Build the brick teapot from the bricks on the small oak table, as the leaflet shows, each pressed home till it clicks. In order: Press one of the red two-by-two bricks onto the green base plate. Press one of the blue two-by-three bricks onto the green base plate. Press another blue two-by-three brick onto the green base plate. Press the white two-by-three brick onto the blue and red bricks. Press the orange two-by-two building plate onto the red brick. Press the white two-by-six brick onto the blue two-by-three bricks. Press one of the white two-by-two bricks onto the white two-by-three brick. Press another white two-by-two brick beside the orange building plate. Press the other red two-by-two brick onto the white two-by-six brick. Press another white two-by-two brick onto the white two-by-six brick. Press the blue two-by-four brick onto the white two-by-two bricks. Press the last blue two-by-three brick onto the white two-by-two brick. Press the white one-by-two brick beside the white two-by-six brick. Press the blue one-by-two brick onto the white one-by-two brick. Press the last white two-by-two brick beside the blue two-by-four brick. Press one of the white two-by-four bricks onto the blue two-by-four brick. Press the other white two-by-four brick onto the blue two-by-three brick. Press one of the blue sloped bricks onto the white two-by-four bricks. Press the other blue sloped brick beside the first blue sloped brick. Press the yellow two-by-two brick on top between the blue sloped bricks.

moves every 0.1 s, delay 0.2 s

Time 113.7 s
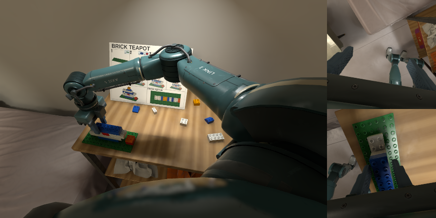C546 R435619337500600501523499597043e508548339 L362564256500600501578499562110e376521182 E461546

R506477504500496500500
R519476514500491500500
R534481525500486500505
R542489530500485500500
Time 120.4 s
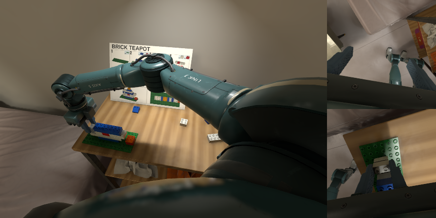C546 R423622340500600500522500597031e496551331 L362565256500600501578499562110e376521182 E461546

hold
R500504500
R501506500500500499500
R501506500
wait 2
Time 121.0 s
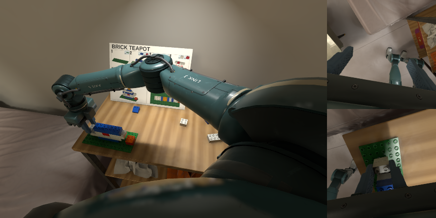C546 R423623340500600500522500597031e495552331 L362565256500600501578499562110e376521182 E461546

R501502500500500500500
R500501500500500500512
R500500500
hold
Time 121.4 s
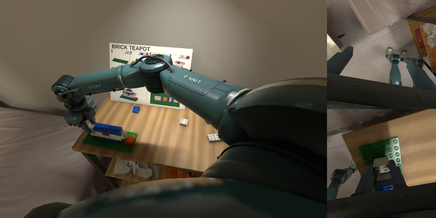C546 R423623340500600500522500597033e496551331 L362565256500600501578499562110e376521182 E461546

hold
R500498500
R501487500
R503474501
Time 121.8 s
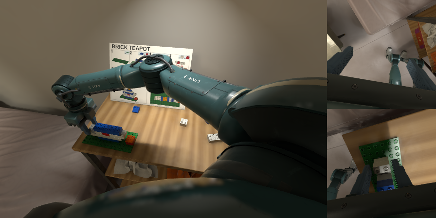C546 R423622340500600500522500597043e496551331 L362565256500600501578499562110e376521182 E461546

R513464503
R526460506500500500505
R537465510
R545473512
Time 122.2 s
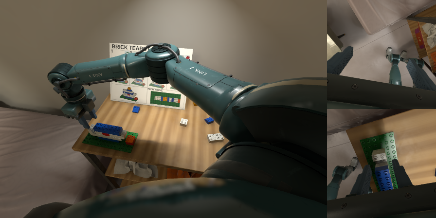C546 R429609341500600501522499597043e503543337 L362565256500600501578499562110e376521182 E461546

R549480513
R551485514
R551488516
R552491517e550492506
